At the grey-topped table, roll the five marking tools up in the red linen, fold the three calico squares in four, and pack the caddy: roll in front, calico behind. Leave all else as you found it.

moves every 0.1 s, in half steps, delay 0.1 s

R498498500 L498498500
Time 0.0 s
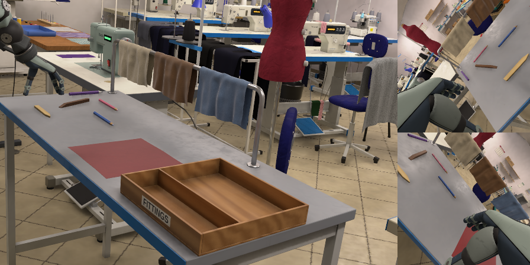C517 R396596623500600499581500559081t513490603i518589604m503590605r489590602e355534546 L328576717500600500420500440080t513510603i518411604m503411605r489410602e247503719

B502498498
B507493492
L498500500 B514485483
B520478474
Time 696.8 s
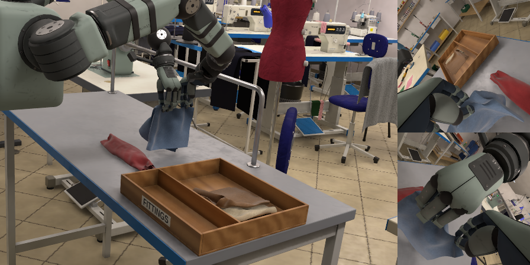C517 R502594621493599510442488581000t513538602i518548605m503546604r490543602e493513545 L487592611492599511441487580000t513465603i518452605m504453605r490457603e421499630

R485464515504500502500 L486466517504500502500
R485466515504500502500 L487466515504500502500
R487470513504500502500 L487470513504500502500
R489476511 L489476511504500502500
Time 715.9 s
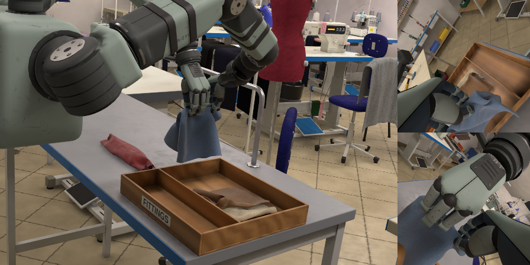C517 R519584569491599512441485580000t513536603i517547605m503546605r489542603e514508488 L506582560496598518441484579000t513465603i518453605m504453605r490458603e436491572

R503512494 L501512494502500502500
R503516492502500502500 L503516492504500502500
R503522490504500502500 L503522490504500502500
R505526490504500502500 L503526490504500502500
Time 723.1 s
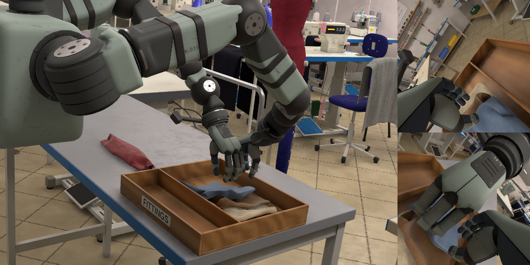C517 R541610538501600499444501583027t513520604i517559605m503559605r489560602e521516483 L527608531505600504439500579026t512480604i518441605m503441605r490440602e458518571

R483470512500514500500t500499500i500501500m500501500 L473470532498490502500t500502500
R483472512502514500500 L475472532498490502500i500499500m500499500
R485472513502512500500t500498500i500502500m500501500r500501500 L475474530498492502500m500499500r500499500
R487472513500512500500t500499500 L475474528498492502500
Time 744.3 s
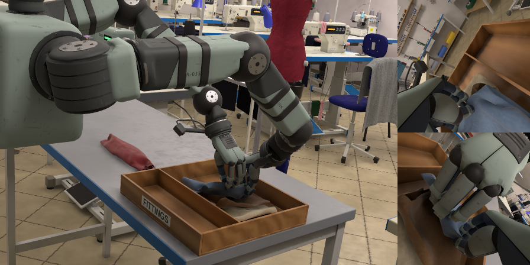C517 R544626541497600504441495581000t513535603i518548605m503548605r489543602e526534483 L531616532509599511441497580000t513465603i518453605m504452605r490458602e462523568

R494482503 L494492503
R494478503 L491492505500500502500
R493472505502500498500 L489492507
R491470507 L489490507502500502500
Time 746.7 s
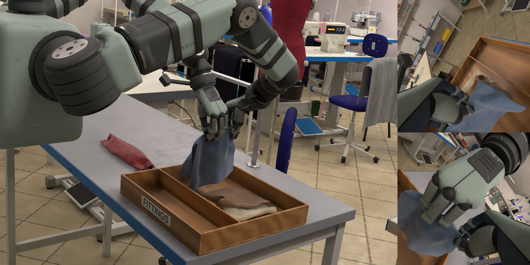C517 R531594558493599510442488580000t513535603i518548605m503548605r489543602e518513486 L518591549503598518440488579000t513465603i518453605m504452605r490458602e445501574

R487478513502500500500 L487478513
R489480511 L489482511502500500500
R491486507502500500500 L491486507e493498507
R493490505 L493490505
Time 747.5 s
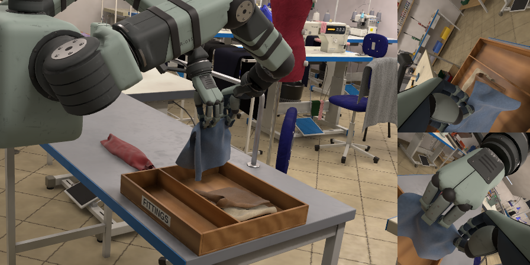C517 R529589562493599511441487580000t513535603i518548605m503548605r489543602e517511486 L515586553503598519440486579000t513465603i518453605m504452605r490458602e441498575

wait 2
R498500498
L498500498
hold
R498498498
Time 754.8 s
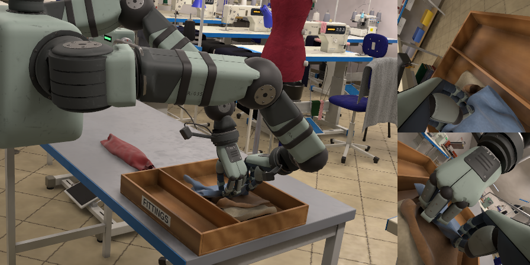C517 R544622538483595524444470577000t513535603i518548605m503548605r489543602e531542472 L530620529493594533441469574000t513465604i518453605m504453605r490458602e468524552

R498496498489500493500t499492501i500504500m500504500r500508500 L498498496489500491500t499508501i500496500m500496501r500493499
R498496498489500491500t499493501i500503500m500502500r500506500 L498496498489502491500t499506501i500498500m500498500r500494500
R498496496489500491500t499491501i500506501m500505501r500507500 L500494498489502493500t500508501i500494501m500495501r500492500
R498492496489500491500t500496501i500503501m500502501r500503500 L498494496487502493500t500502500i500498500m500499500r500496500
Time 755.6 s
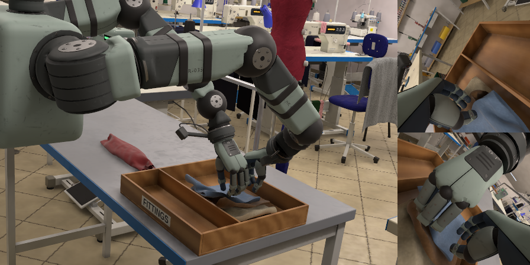C517 R545619536495600506442492581018t512524604i518555605m503555605r489556602e527528479 L532617528506599516440491580015t513474604i518447605m503447605r489447602e464524563

R494470503491500493500t500495500i500505500m500505500r500504500 L496470504491502493500t500505500i500496500m500495500r500495500
R491472505492500495500t500499500i500501500m500501500r500501500 L493472505492502495500t500501500i500499500m500499500r500499500
R491472507494500495500t500496500i500504500m500504500r500504500 L491472507494500495500t500504500i500496500m500496500r500496500
R489474509496500496500t500499500i500501500m500501500r500501500 L491474509496500498500t500501500i500499500m500499500r500499500
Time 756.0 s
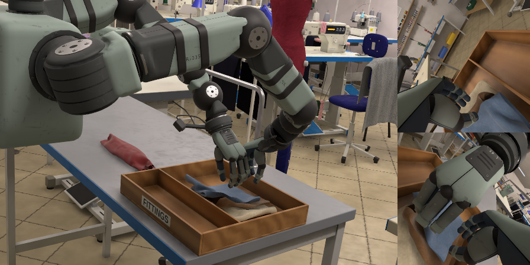C517 R545613537500600500441499581024t512521604i518558605m503558605r489559602e524521481 L531611528510599510441498580021t512478604i518444605m503444605r489443602e461521568

R487474511t500496500i500503500m500503500r500503500 L489476511t500505500i500495500m500495500r500495500
R487476511t500498500i500501500m500501500r500501500 L487478513t500501500i500499500m500499500r500499500
R487476513t501497500i500502500m500503500r500502500 L487476515t500504500i500496500m500496500r500496500
R487478515m500501500 L487478515t500501500i500499500m500499500r500499500
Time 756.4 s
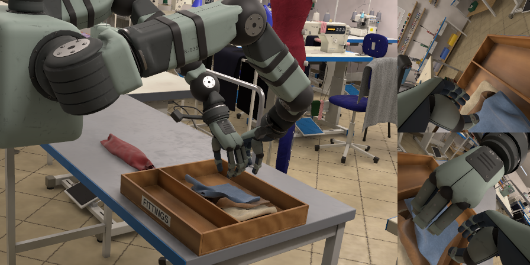C517 R543608539501600500442501581030t512518604i518560605m503560605r489561602e522517482 L529606531511599509441499581027t512481604i518441605m503440605r489440602e458517571

R487478515i500502500m500502500r500502500 L487478515t500503500i500497500m500497500r500497500
R485478515t500499500 L487478515t500501500i500499500m500499500r500499500
R485476515t500499500 L489478515t500502500i500498500m500498500r500498500
R487476515t500499500i500501500m500501500r500501500 L487478515
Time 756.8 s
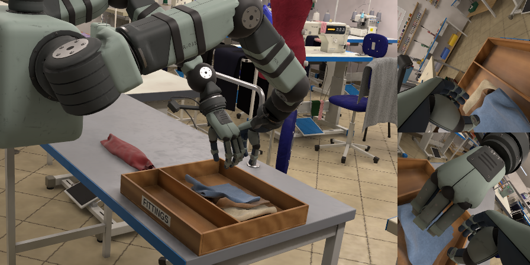C517 R540604543501600500441501581033t513517604i518562605m503562605r489563602e520514483 L527602534511599509441499581032t512483604i518438605m503438605r489438602e455513573

R489480511t500499500 L489480513t500502500e487496515
R489484509 L491484509
R491488507 L491490507
R493490505 L493490505
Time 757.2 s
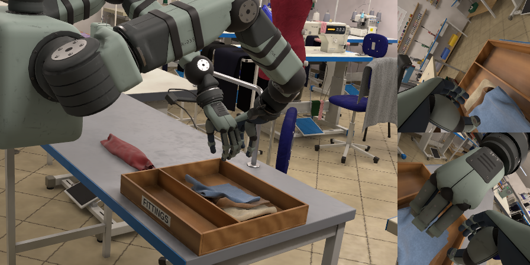C517 R539600545501600500442501581034t513516604i518563605m503563605r489563602e518512484 L525598537511599509441499581034t512484604i518437605m503437605r489437602e452511575

hold
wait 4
R498500498
L498500498
hold
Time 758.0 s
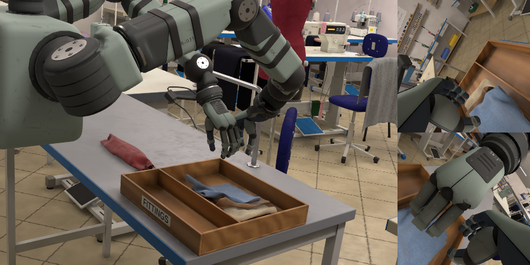C517 R538600545500600500441500581034t513516604i518563605m503563605r489563602e518512484 L525598537511599509441499581034t512484604i518437605m503437605r489437602e452511575

hold
L498498500
Rt500499500 L498498502
R498496498500502500500 L495496508500496500500
R498496498500506500500 L492494515498490500500
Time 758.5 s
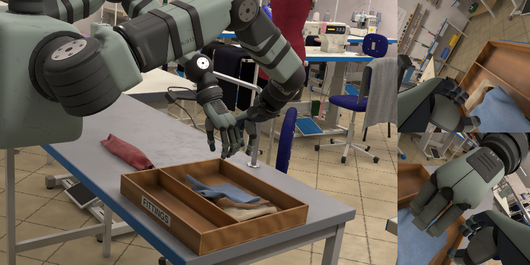C517 R539600545500600500442500581035t513516604i518563605m503563605r489563602e518512484 L525598537510599509440499580034t512484604i518437605m503437605r489437602e451511576

R498494496500512500500 L488492525496484500500
R500492496502516500500i500501500m500501500r500501500 L485490533496480500500i500499500m500499500r500499500
R503490494504522500500 L482486542496472500500
R503490492504524502500t500499500 L479486550494468501500t501501500
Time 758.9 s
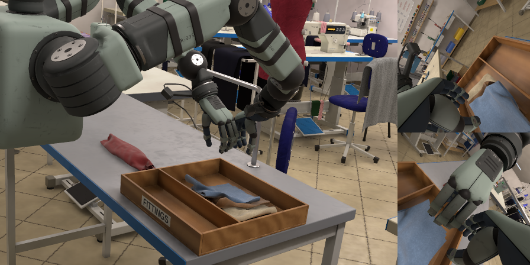C517 R539599545500600501452499588036t513515604i518563605m503564605r489564602e518509482 L522596544509599508428501570035t512484604i518437605m503436605r489436602e446509580

R505488490502526502500 L479488554494466501500
R505490490502530502500 L481490554494468501500
R505494492502532500500 L483492549496468502500
R503496494502532500500m500501500 L486494543496470500500
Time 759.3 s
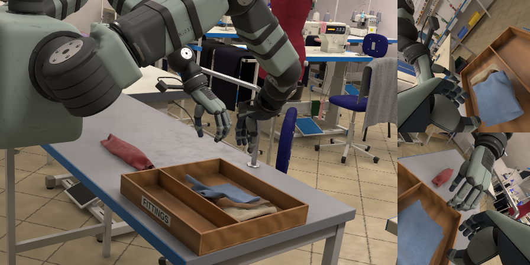C517 R541597543499600503472497596037t513515604i518564605m503564605r489564602e516504479 L518594556507600505413504550036t513485604i518436605m503436605r489436602e439507586

R502498496502532500500 L489496535496470500500
R502500496502534500500 L491500533498470500500
R500500496500534500500 L493500531498472500500
R500500496500530500500 L495500534498472500500t500501500i500499500m500499500r500499500
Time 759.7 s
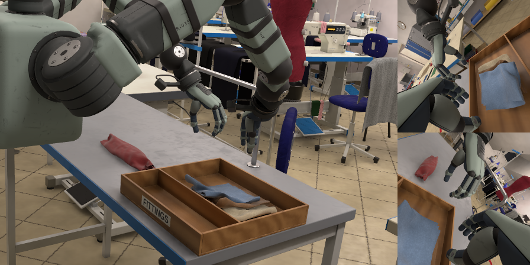C517 R542597542500600504497496600037t513515604i518564605m503565605r489564602e514500478 L517594563506600504405505529036t513485604i518436605m503436605r489436602e435506588

R500500498500520498500 L493502535498470500500
R498500500500510498500i500501500r500501500 L492502537498468500500
R500500498502516500500 L493502535496468500500e495508510
R500502498502528500500 L493504531496470500500e497510510
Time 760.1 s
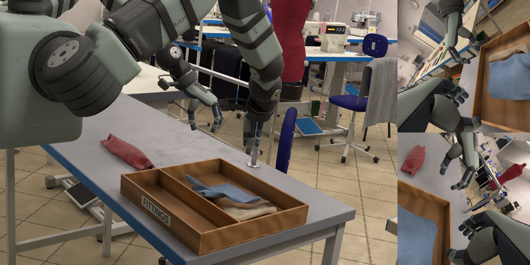C517 R542597542501600504511495599038t513515604i518564605m503565605r489565602e512498479 L515594572506600503400506506038t513486604i518435605m503435605r489435602e433506590

R500504498500534500500 L493504527498470500500
R500504498500534500500t500499500 L495504528498470500500
R500504498500534500500 L495506526498472500500
R500506498500534500500 L495508526498474502500
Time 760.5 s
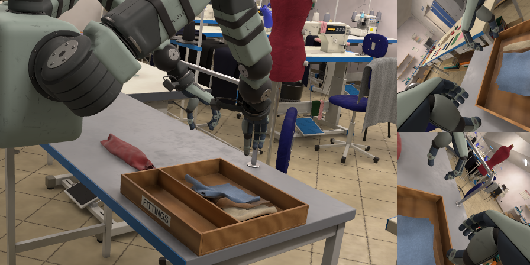C517 R543598542502600504536495593038t513514604i518565605m503565605r489565602e509496481 L514596578506600501401506484038t513486604i518435605m503435605r489435602e433507590

R500510500500534500500 L495510526500474502500
R500512500500534500500 L494512524500472502500
R498514500498534502500 L494516522500472502500
R498514500498534502500 L496516520500474502500t500501500i500499500m500499500r500499500
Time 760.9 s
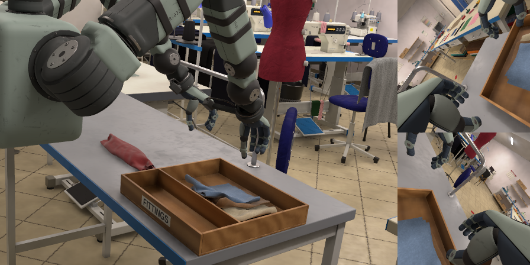C517 R543601542502600503558496581038t512514604i518565605m503565605r489565602e505496486 L514598583504600501407504464038t513486604i518435605m503435605r489435602e436508589

R498512502498532500500 L496514516500476500500
R498512502500526500500 L497512512500478500500
R498510500500522500500 L495512510500482502500
R500506498500518500500 L497508508500486502500
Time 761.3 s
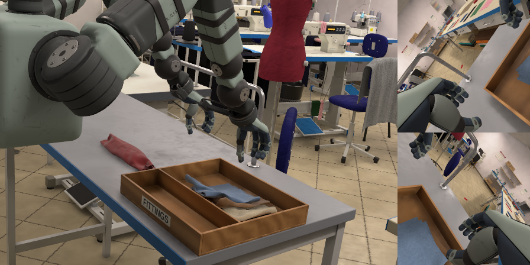C517 R543604542502600502573497568038t512514604i518565605m503565605r489565602e502497491 L513602587503600502414503450039t513487604i518435605m503434606r489434602e439509587

R500504498498514500500 L497504506500488500500
R498504500498510500500 L498504504502492500500
L498502500502496500500
hold
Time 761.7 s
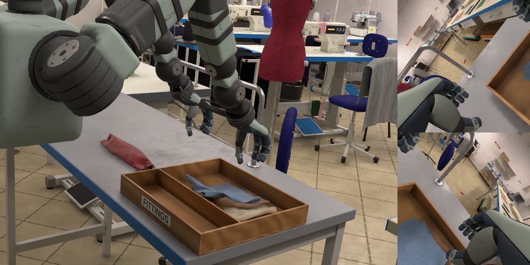C517 R543605543502600501578498562038t512514604i518565605m503565605r489565602e501498493 L513603588502600502417503444039t513487604i518435605m503434606r489434602e441510587

hold
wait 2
B499502500
B496510500
B492521500
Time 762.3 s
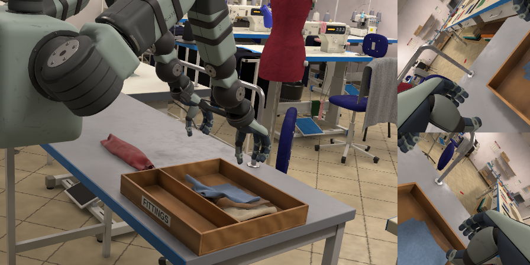C517 R543605543502600501578498562038t512514604i518565605m503565605r489565602e499498494 L513603588502600502417503444039t513487604i518435605m503434606r489434602e439510587

B487531500
B483541500
B480549500
B479554500
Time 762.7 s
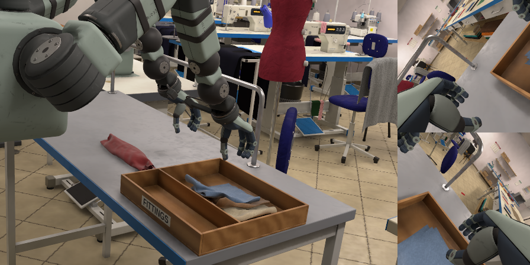C517 R529605551502600501578498562038t512514604i518565605m503565605r489565602e484498503 L499603596502600502417503444039t513487604i518435605m503434606r489434602e424510597

B477558501
B476560500
B475561500
B476559500
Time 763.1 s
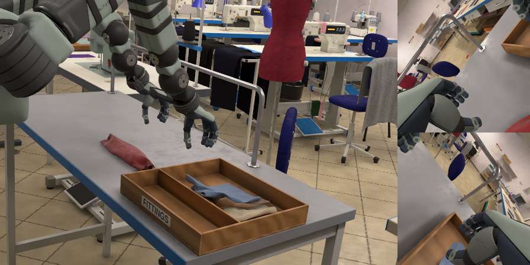C517 R506605566502600501578498562038t512514604i518565605m503565605r489565602e460498518 L476603611502600502417503444039t513487604i518435605m503434606r489434602e400510612

B478554501
B481548500
B483542500
B487533500
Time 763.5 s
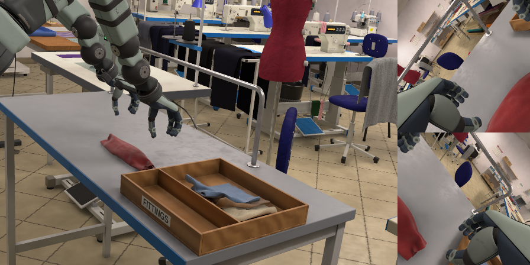C517 R484605579502600501578497562038t512514604i518565605m503565605r489565602e441498530 L454603625503600502417503444039t513487604i518435605m503434606r489434602e381510624

B491523500
B496512500
hold
hold
